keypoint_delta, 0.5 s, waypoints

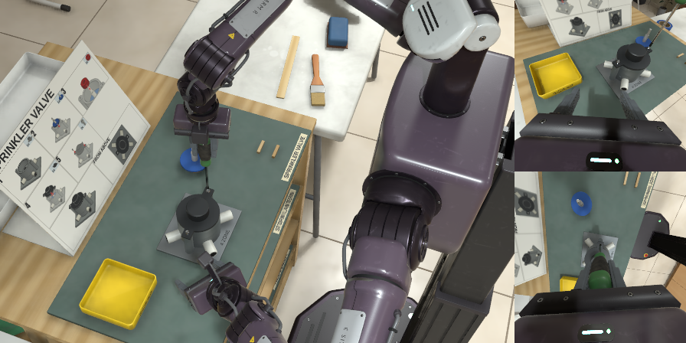R -96 1176 895, 0 100 0, 100 0 -10, 29. L -107 1305 665, -44 64 63, 82 0 58, 76. Base. Camera 1434, 1 81 58, 100 -1 0

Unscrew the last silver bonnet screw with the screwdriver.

R499502501538500512462500487 L500500500 B500500500
